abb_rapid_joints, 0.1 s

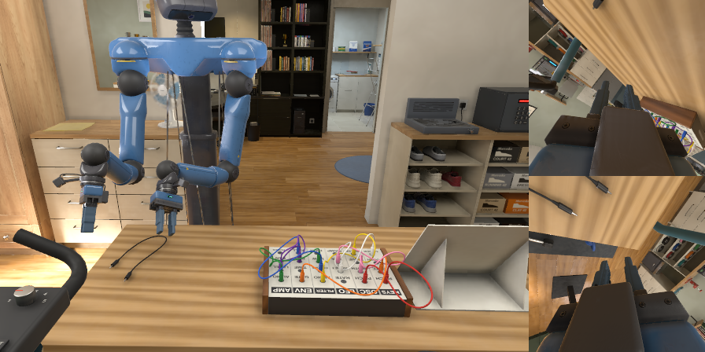R joints -3 20 107 -2 -95 -122, 630 -198 968, 52 -1 -86, 71 56 42, 28. L joints -36 8 105 -36 -74 -103, 572 14 931, 78 13 -61, -47 77 -44, 28. Torso joints 667. Base. Camera 1520 322 1469, -94 0 -35, 0 100 1
T_ROB_R: MoveAbsJ [-2.7,19.7,106.6,-2.0,-95.0,-122.1], vmax, fine, tool0;
T_ROB_R: g_MoveTo 28.4;
T_ROB_L: MoveAbsJ [-36.0,7.8,105.3,-36.1,-74.1,-103.5], vmax, fine, tool0;
T_ROB_L: g_MoveTo 28.4;
Set_torso [667.0];
Set_base [0.0,0.0,0.0];

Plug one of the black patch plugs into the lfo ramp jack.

T_ROB_R: MoveAbsJ [-0.7,18.3,107.5,-3.8,-93.9,-132.2], vmax, fine, tool0;
T_ROB_L: MoveAbsJ [-40.5,8.9,96.3,-40.5,-64.6,-113.7], vmax, fine, tool0;
Set_base [0.0,-0.2,0.0];
